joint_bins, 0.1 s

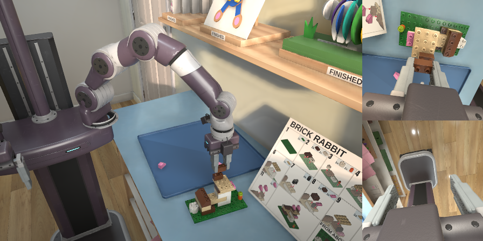R joints -18 -3 19 117 0 47 18, 337 -97 260, 0 0 -100, 0 -100 0, 94. L joints 40 37 15 82 -1 46 -47, 412 491 152, -1 0 -100, -12 -99 0, 30. Torso joints 678. Base. Camera 974 114 742, -78 34 -52, 43 90 -5

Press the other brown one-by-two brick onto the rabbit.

128 128 128 128 128 128 128 255 123 136 126 119 128 131 133 1 128 128 128 128
